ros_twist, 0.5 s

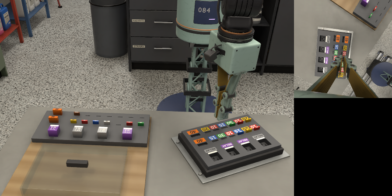R 932 -25 96, -1 -2 -100, -92 -40 1, 4. Base. Camera 1729 -198 659, -84 -5 -55, -6 100 0

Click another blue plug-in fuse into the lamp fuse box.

twist: {linear: {x: 0.005, y: 0.024, z: -0.034}, angular: {x: 0.00, y: 0.00, z: 0.02}}
gripper: {position: 0.000}
cmd_vel: {linear: {x: 0.000, y: 0.000}, angular: {z: 0.000}}
